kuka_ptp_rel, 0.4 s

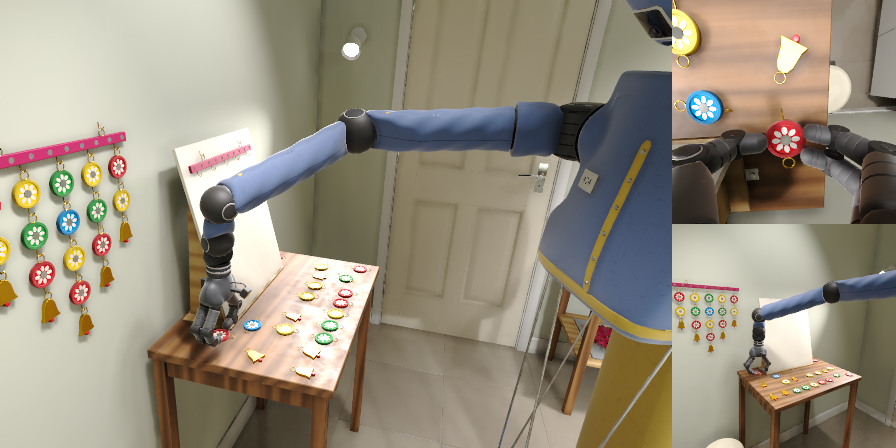R joints 87 20 -111 60 -68 7 68, 961 -179 38, 2 0 -100, 42 91 1, 39, tips 0 -31 158, 15 31 160, -15 31 160. Torso joints 766. Base. Camera 770 806 720, -9 -93 -35, -100 7 6

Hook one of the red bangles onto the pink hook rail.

PTP_REL {A1 7.64, A2 7.86, A3 1.56, A4 17.73, A5 -1.40, A6 -10.09, A7 8.85}
GRIP(24.2)
SET_thumb({thumb_x 0.0, thumb_y -1.0, thumb_z 1.2})
SET_index({index_x 0.0, index_y 0.4, index_z 1.0})
SET_middle({middle_x 0.0, middle_y 0.9, middle_z 0.5})
SET_torso({t1 -1.0})
